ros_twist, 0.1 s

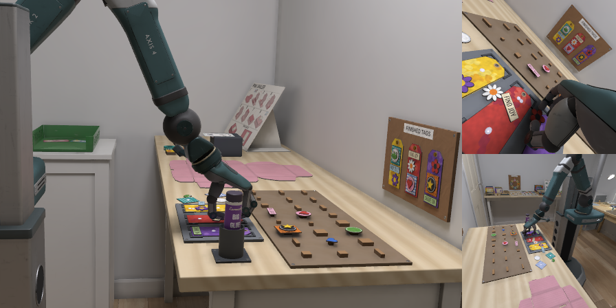R 115 -486 10, -1 0 -100, 9 -100 0, 14, tips 18 26 106, 17 67 108, 6 44 67. Base. Camera -942 -298 343, 97 -17 -17, -16 -99 4

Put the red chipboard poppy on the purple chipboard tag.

twist: {linear: {x: -0.106, y: 0.001, z: 0.055}, angular: {x: -0.03, y: 0.18, z: -0.01}}
gripper: {position: 0.000}
thumb: {thumb_x: 0.000, thumb_y: 0.000, thumb_z: 0.000}
index: {index_x: 0.000, index_y: 0.000, index_z: 0.000}
middle: {middle_x: 0.000, middle_y: 0.000, middle_z: 0.000}
cmd_vel: {linear: {x: 0.000, y: 0.000}, angular: {z: 0.00}}
